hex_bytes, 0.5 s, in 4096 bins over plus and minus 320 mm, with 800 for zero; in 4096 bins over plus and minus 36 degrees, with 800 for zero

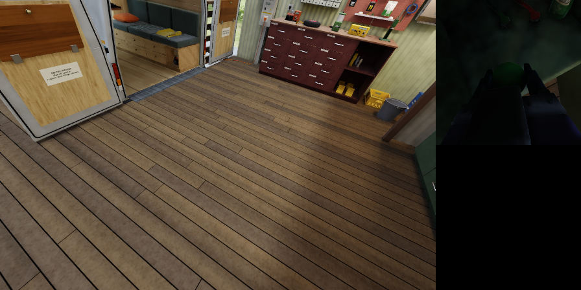R -2866 685 -1816, -56 71 -43, -60 1 80, 66. Base. Camera 1336, 7 68 73, 99 -10 0

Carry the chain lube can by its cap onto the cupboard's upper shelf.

7C880382E8008008005A3800800800
